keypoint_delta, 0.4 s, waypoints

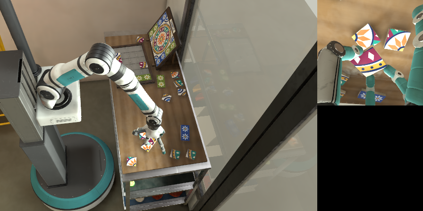R 90 1454 735, 2 100 1, 57 -2 82, 54, tips 0 -34 147, 99 -32 139, 21 29 146, -20 29 146, -100 -32 139. Base. Camera 1539, 7 83 55, 100 -9 0

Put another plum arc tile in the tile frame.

R463491608496500536517498467t500504499i500500500m498497499r501497499l501500500 B500500500
